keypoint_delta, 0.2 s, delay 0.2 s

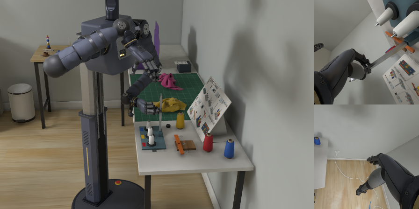R -40 544 1452, 0 100 0, 87 0 -49, 96, tips 15 -12 123, 21 106 124, 4 106 125, -13 107 122, -28 104 102. L 34 930 1923, 100 0 4, -4 -4 100, 5, tips 16 -39 124, 24 -59 126, 6 -58 125, -10 -43 56, -22 -42 51. Base. Camera 1903, 1 42 91, 100 -2 0

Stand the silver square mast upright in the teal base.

R500500500 L500505500500500495500500504t507448460i493534480m498529480r500501500l500500500 B500500500
